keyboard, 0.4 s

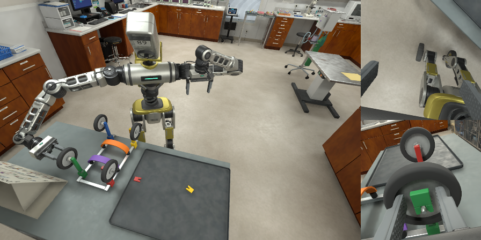R -552 711 491, 93 25 -26, -27 0 -96, 40. L 121 495 782, 0 100 0, -97 0 -22, 110. Base. Camera 883, 3 67 74, 100 -5 0

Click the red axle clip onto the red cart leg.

R> a4 r1 w1
